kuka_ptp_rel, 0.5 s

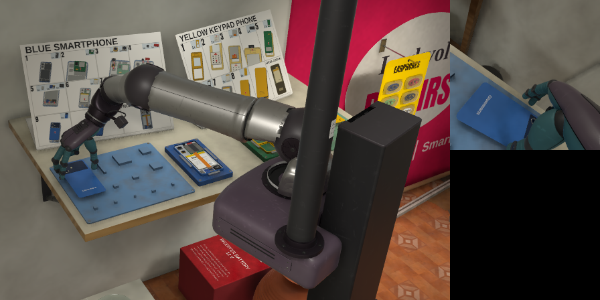R joints -17 88 -52 52 101 75 -115, 693 73 34, 0 1 -100, 29 96 1, 76, tips 15 4 126, 24 97 126, 6 92 125, -10 40 63, -21 39 57. Torso joints 858. Base. Camera -525 971 1042, 53 -66 -53, -75 -66 7

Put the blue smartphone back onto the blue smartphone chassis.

PTP_REL {A1 0.18, A2 0.01, A3 0.02, A4 -0.07, A5 -0.06, A6 0.07, A7 -0.07}
GRIP(83.9)
SET_thumb({thumb_x 0.1, thumb_y -7.2, thumb_z -1.1})
SET_index({index_x -0.2, index_y -1.7, index_z -0.9})
SET_middle({middle_x 0.0, middle_y 4.6, middle_z 0.0})
SET_ring({ring_x 0.0, ring_y -0.4, ring_z 3.8})
SET_little({little_x -1.0, little_y 0.1, little_z 2.8})
